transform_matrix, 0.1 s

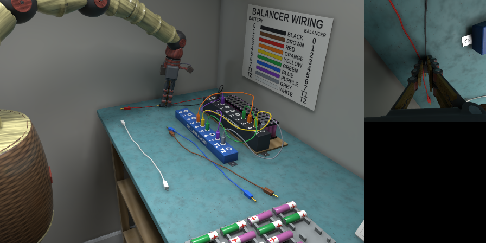R 720 308 23, -17 6 -98, -31 -95 0, 11. Base. Camera 239 -877 576, 38 80 -45, 90 -43 0
matrix: 0.935 -0.310 -0.171 0.720 -0.304 -0.951 0.060 0.308 -0.181 -0.004 -0.983 0.023; gripper: 0.011
base: 0.000 0.000 0.000

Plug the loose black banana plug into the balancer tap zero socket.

matrix: 0.935 -0.311 -0.172 0.719 -0.306 -0.950 0.057 0.307 -0.182 -0.001 -0.983 0.029; gripper: 0.000
